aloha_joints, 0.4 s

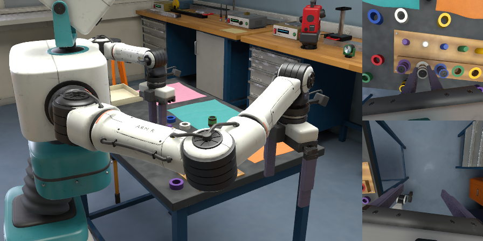R joints 86 59 -74 92 -92 103 -147, 485 -355 115, 0 0 -100, 0 -100 0, 128. L joints 79 58 -81 126 -95 93 94, 361 225 35, 0 0 -100, 44 -90 0, 31. Torso joints 354. Base. Camera -26 -1048 628, 32 86 -39, 93 -35 -2
[1.381, 1.012, -1.415, 2.198, -1.652, 1.626, 1.632, 0.24, 1.509, 1.021, -1.285, 1.599, -1.597, 1.805, -2.570, 1.00, 0.354, 0.000, 0.000, 0.000]

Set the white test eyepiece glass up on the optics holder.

[1.363, 1.012, -1.426, 2.196, -1.676, 1.610, 1.630, 0.20, 1.509, 1.022, -1.285, 1.600, -1.597, 1.805, -2.570, 1.00, 0.354, 0.000, 0.000, 0.000]
